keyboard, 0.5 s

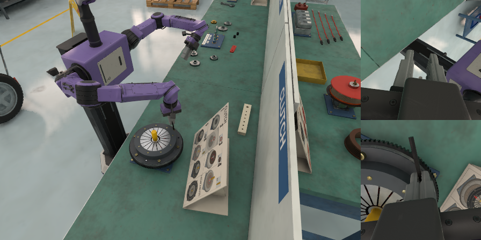R -66 807 757, -1 100 3, 94 0 34, 5. L 10 708 1232, -51 71 -49, -52 -70 -49, 24. Base. Camera 927, -2 73 69, 100 2 0

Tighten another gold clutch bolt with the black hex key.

R> d1 w1 k1 e2 x5
